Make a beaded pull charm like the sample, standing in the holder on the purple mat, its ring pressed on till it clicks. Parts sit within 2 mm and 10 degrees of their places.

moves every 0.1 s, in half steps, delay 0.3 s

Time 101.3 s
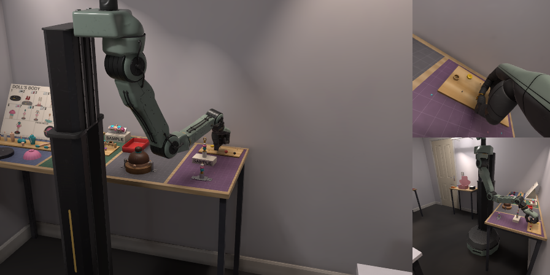C520 R520700761502600509536491593000t523546628i525564631m508553582r486549574e461656657

R501480400
R501482400
R495484400r500501499
R491484401
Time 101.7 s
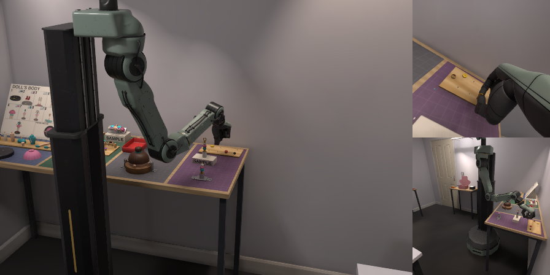C520 R520688748502599510536490593000t522546628i525564631m508553577r486550570e459659650

R483484401
R479482402
R470482404
R464484406
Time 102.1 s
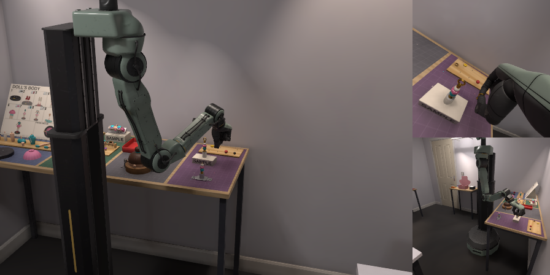C520 R520685729502599510536490593000t522546628i525564631m508554576r486551568e453664638

R460484410
R457484412
R459486418
R463490427
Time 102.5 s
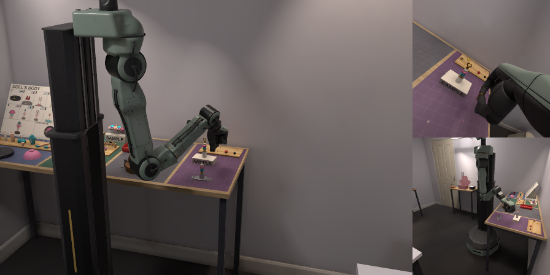C520 R513680705502599510536489593000t522546628i525564631m508554576r486551568e443667627

R474500447
R483510468
R493512485
R499508496
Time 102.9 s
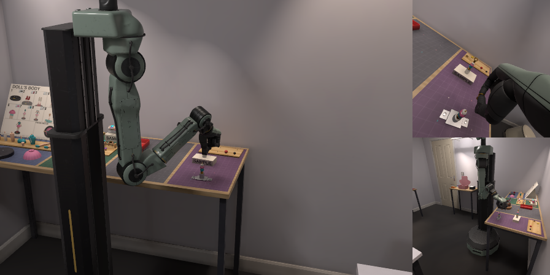C520 R506677689502599510536490593000t522546628i525564631m508554576r486551568e431668619

R500504500
hold
hold
hold
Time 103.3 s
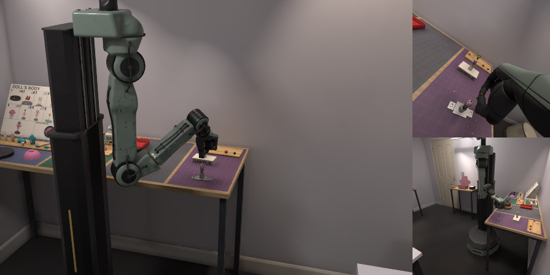C520 R502679683502600510536490593000t522546628i525564631m508554576r486551568e427668617

hold
R496510501
R493520501
R493522501
R496520501
R498516501
